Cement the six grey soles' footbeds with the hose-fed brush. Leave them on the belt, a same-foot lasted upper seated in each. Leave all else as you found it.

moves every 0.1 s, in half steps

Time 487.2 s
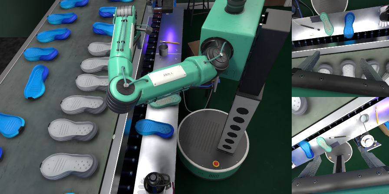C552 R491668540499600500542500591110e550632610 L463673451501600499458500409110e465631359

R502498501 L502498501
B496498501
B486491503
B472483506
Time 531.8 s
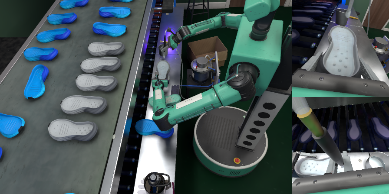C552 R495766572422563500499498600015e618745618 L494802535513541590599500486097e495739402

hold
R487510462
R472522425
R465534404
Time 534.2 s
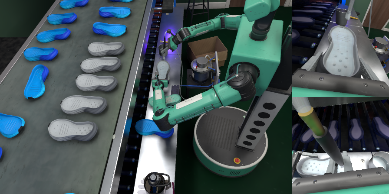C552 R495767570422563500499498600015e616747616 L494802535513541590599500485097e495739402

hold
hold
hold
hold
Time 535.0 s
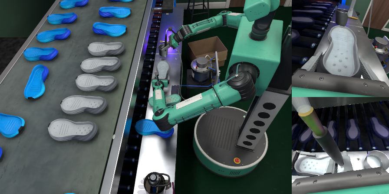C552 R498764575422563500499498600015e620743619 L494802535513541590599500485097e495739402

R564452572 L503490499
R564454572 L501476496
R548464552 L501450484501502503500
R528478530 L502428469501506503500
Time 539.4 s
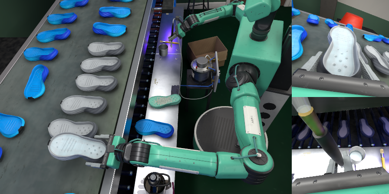C552 R510756589422563500499498600015e638729626 L422694342408531523520487597097e566681318

L408578465479486489500e401552519
L418574473482490490500
L434568482487494494500
L448560491493496496500
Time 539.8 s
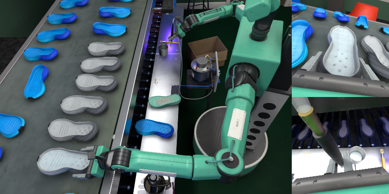C552 R510756588423563500499498600015e638728626 L403711335409540512512498599097e548692322

L464550501494498498500
L475540504498498499513
L488526504
L497516503
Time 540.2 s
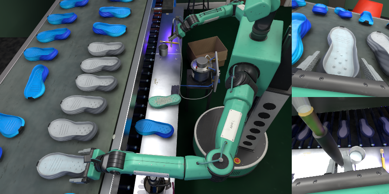C552 R510756589422563500499498600015e638728626 L398719336409541510511499599110e541699325

hold
hold
hold
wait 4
L505496504
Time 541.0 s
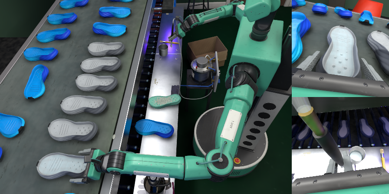C552 R510756589422563500499498600015e638728626 L398719336409541510511499599110e541699325

hold
hold
hold
L526476498
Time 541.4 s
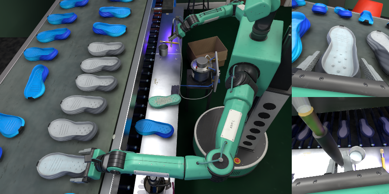C552 R510756589422563500499498600015e638728626 L398719336409541510511499599110e541699325

L549452498
L568436504
L570438519
L557450549
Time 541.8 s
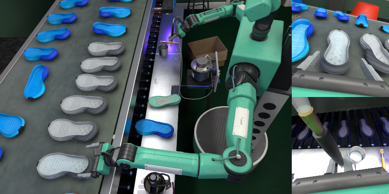C552 R510756589422563500499498600015e638728626 L411707338409541510510499599110e553687321

L544462578
L534476606498500499500
L529480621
L526484625500498500500
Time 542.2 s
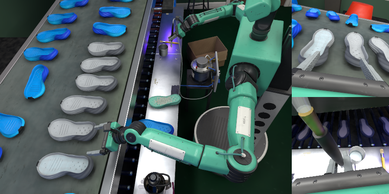C552 R510756589422563500499498600015e638729626 L418703361409541509510500599110e555684321

L523484613502498501500
L518488584
L513492551
L507496523
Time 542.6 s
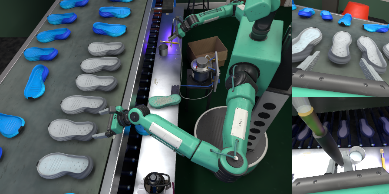C552 R510756589422563500499498600015e638728626 L421701376409541508509500600110e549690322

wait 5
L503498499
hold
hold
hold
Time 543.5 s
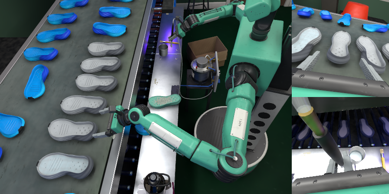C552 R510756589422563500499498600015e638728626 L421701376409541509509500600110e549690322

L474520502
L446542505500502500500
L423558508500504500500
L422558507500506500500
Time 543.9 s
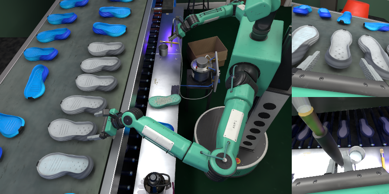C552 R510756589422563500499498600015e638728626 L411709377409541510511500599110e541699325

L429552506
L441542506499502502500e453548533
L460526506e466528525
L478514503499500502460e477520518
